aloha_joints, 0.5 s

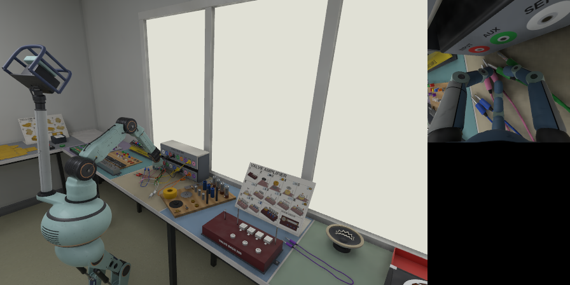R joints 9 50 88 -81 -19 -121, 686 -28 26, 61 23 -76, -71 -27 -65, 23, tips 0 -20 147, 18 8 146, -17 9 147. Torso joints 284. Base. Camera -872 -1080 857, 89 33 -31, 35 -94 2
[0.149, 0.873, 1.544, -1.419, -0.339, -2.117, 0.16, 0.000, -0.020, 0.147, 0.018, 0.008, 0.146, -0.017, 0.009, 0.147, 0.284, 0.000, 0.000, 0.000]

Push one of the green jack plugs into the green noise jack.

[0.159, 0.864, 1.596, -1.319, -0.354, -2.231, 0.17, 0.000, -0.020, 0.147, 0.018, 0.011, 0.148, -0.018, 0.010, 0.147, 0.284, 0.000, 0.000, 0.000]
